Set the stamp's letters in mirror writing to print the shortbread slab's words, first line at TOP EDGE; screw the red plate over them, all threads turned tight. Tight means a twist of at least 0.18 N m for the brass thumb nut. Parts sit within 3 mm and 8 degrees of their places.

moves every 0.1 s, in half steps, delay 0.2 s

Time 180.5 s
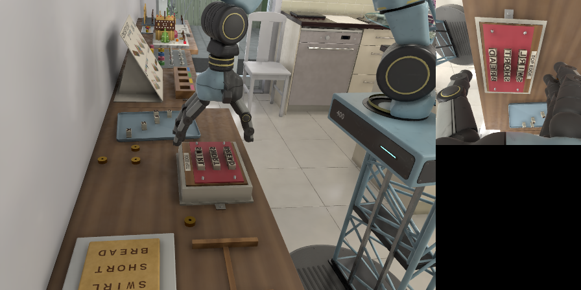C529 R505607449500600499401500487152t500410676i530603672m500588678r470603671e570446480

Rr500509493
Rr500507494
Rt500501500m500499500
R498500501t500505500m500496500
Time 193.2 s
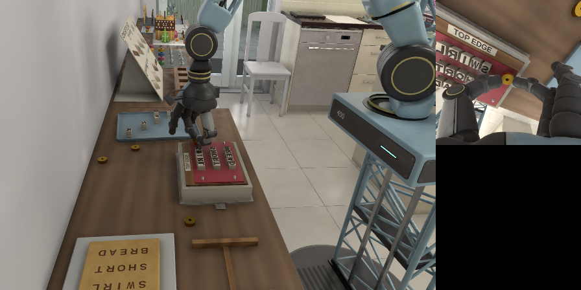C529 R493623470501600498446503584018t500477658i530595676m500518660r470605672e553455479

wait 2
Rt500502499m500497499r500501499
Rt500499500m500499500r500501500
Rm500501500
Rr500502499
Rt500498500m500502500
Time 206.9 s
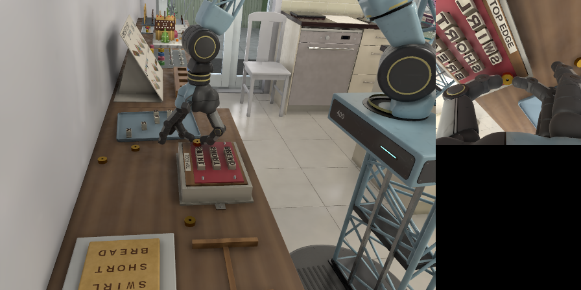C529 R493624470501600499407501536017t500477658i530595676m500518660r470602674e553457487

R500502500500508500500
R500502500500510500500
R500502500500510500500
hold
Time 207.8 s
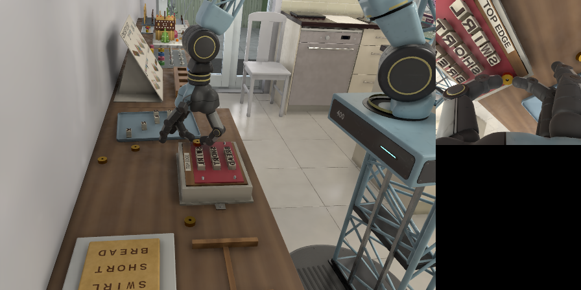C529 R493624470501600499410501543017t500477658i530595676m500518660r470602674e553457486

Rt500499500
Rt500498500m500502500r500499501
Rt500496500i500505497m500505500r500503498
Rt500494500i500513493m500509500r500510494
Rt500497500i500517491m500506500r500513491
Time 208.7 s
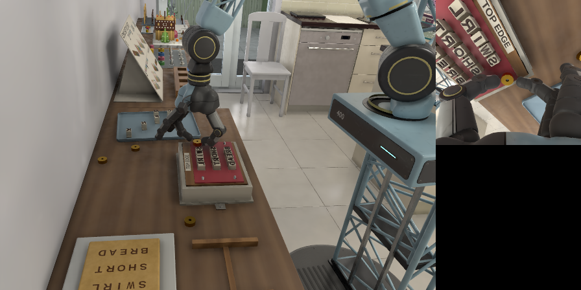C529 R493624470501600499410501544030t500472658i530612667m500525660r470615665e553457486

Ri500506496r500505495
R500498500
hold
R500494500
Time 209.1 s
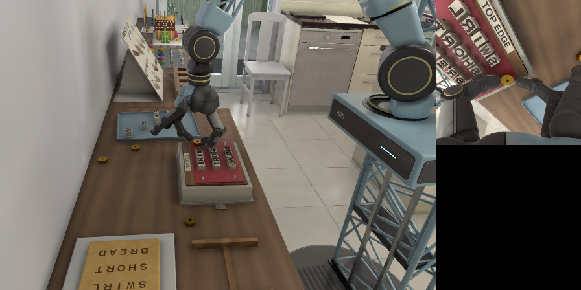C529 R493624470501600499410501544029t500473658i530624658m500525660r470621660e553457486

R500484500i500501499
R500472500i500502498
R500452500500502500500r500501500
R495438503500504500500
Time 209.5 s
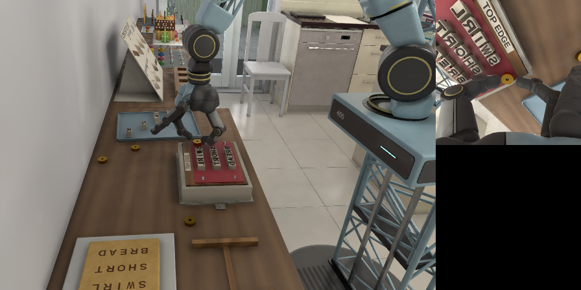C529 R493622470501600499410501544029t500473658i530623659m500525660r470624657e554456485

R474450507500518500500
R447476513501536502500
R412502520501560502500i500503497
R387518526501576502500e427544488
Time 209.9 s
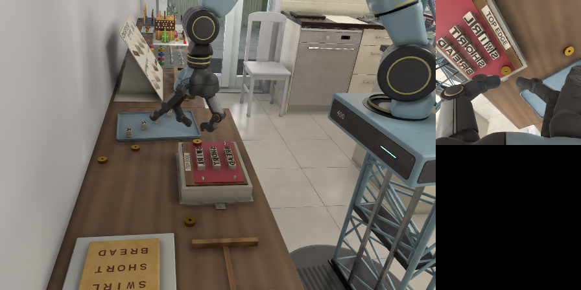C529 R491612471500600499413501548029t500473658i530623659m500525660r470625657e561451484

R372544528504584502500e404564483
R370568529504586502500
R380580526504580502500
R395580524504570502500
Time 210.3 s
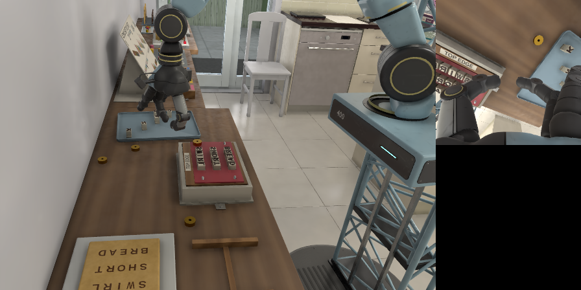C529 R469615476500600500447499585029t500473658i530623659m500525660r470625657e547460482

R426560517504550502500
R459536509504528502500
R486512504
R497504502502502503500
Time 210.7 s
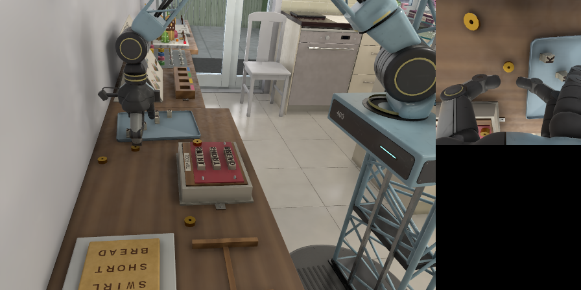C529 R448631481501600503494497600029t500473658i530622659m500525660r470625657e528477477

R501502502501500502500
hold
hold
hold
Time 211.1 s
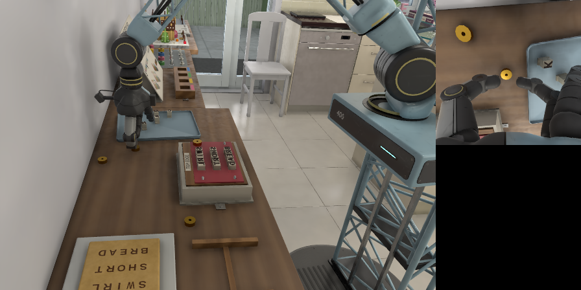C529 R446632481500600504498496600029t500473658i530622659m500525660r470625657e526479475

hold
R499508498
R498516497
R498520497
R499518498
R500514500
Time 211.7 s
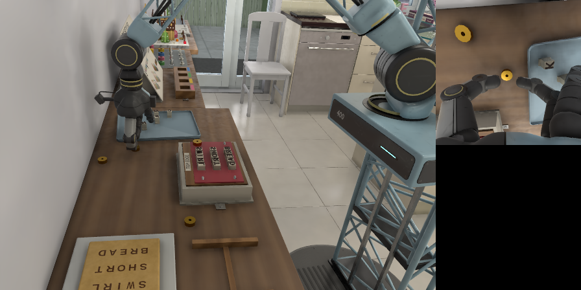C529 R446634481500600504498496600029t500473658i530622659m500525660r470625657e525480475

R500508500
R500504500
hold
hold
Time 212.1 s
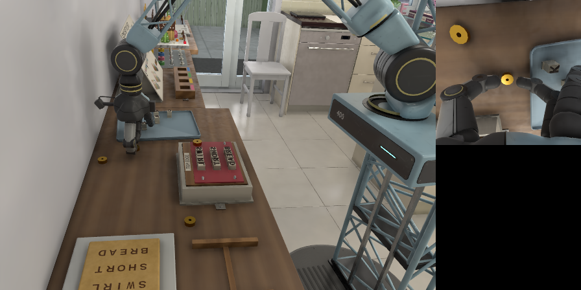C529 R446637481500600504498496600029t500473658i530622659m500525660r470625657e524482475

hold
Rt500503500i500502498m500496500
Rt500505500m500495500
Rm500495500
Rt500504500m500495500
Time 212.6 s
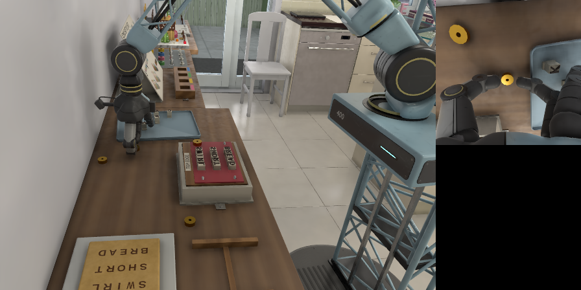C529 R446637481500600504498496600028t500473658i530622659m500525660r470625657e524482475

Rt500503500m500495500
Rt500503500
Rt500499499m500498499
Rt500501498i500501499m500496497r500497502
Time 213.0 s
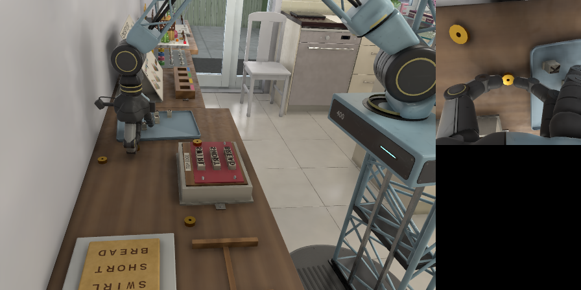C529 R446637481500600504498496600018t500478658i530621660m500519661r470625657e524482475

Rt500502497i500496503m500494496r500493506
Rt500503498i500492506m500495497r500493506
R500498500t500504499i500492506m500494498r500492506
R500496500i500495504r500492506
R500492500t500504498i500499501r500492506
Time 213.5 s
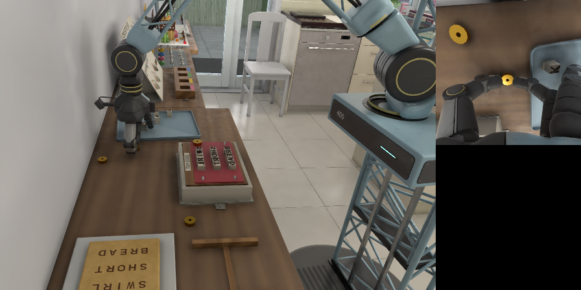C529 R446637481500600504498496600018t500477658i530615665m500518660r470620661e524482475

R502484499r500492505
R503466501i500499500r500492505
R506440499500502500500m500494497r500492505
R520422498500506500500r500492505e545448501
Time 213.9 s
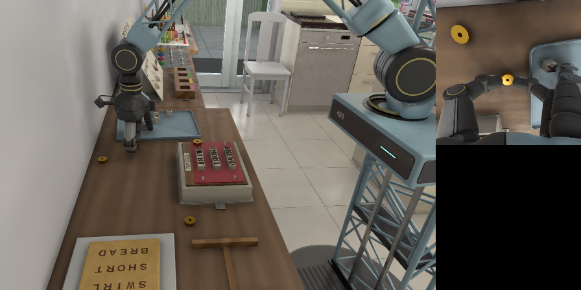C529 R446636481500600504498496600018t500477658i530609670m500518660r470610668e525481475

R544416495500512500500r500492504
R573428493499520498500
R599450490499528498500
R616474486500532500500r500497501
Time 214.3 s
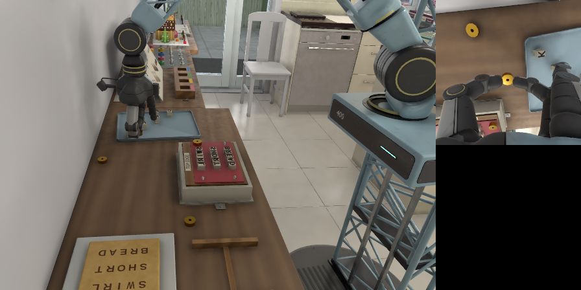C529 R450621480500600504503496600018t500477658i530602674m500518660r470601674e533471474

R623492487502534499500
R624498488501534497500
R623502487498534497500e561460484
R623502487499534498500e560462487
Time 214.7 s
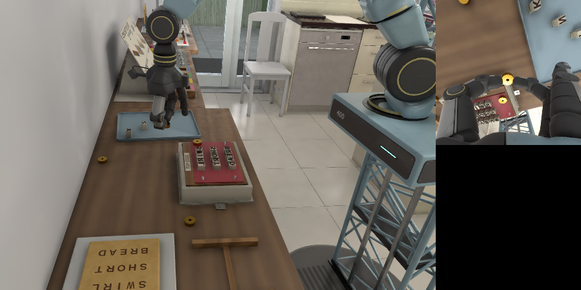C529 R473614478500600504524496597018t500477658i530602674m500518660r470596676e548457468

R623502487501534497500e561464484
R613502486501530497500
R596504489501526497500
R570504493499520498500
